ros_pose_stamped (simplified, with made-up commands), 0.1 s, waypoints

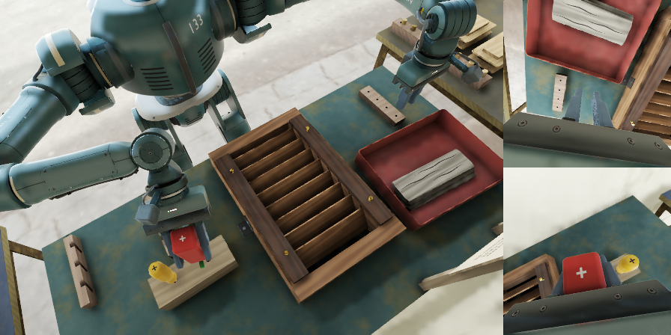R 516 -173 212, 66 -18 -73, -27 -96 -1, 42. L 449 423 186, 0 1 -100, 0 -100 -1, 20. Base. Camera 695 -104 743, -46 19 -87, 51 86 -8
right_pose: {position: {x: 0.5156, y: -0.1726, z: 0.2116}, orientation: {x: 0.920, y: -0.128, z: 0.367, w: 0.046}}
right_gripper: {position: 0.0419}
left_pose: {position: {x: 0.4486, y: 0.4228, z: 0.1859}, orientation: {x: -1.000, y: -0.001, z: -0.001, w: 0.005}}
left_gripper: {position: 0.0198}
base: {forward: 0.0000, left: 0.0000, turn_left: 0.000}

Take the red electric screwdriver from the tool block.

right_pose: {position: {x: 0.5185, y: -0.1610, z: 0.2491}, orientation: {x: 0.919, y: -0.128, z: 0.369, w: 0.047}}
right_gripper: {position: 0.0321}
left_pose: {position: {x: 0.4490, y: 0.4225, z: 0.1860}, orientation: {x: -1.000, y: -0.001, z: 0.000, w: 0.006}}
base: {forward: 0.0000, left: -0.0008, turn_left: 0.000}
